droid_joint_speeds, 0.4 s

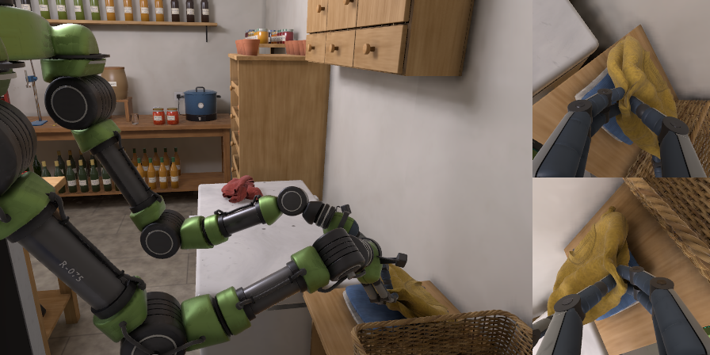R joints -9 24 88 37 -54 116, 752 -58 969, 56 10 -82, -42 -82 -39, 0, tips 0 -12 145, 12 2 147, -12 5 147. L joints -10 21 92 24 -45 136, 746 76 973, 58 -5 -81, 61 -64 47, 1, tips 0 15 146, 12 -4 147, -12 -4 147. Torso joints 617. Base. Camera 376 -730 1484, 14 94 -32, 99 -14 1

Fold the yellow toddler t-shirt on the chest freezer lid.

[0.01, 0.24, -0.11, -0.07, -0.22, 0.18, 1.00, 0.000, 0.000, 0.000, 0.000, 0.000, 0.000, 0.000, 0.000, 0.000, 0.03, 0.24, -0.08, -0.05, -0.28, 0.14, 1.00, 0.000, 0.000, 0.000, 0.000, 0.000, 0.000, 0.000, 0.000, 0.000, 0.000, 0.000, 0.000, 0.000]
